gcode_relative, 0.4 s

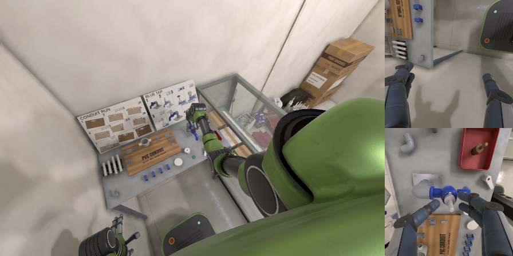R 650 -346 145, -6 -3 -100, -99 -14 7, 34, tips 0 -26 145, 12 26 147, -12 26 146. L 243 220 194, 43 0 -90, -90 0 -43, 126, tips 0 75 145, 12 -74 147, -12 -74 147. Camera 97 -36 983, 52 -29 -80, -48 -88 0

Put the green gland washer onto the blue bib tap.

T1 G91 G1 X-1.0 Y-0.2 Z37.5 A0.0 B0.0 C0.0 S34.2
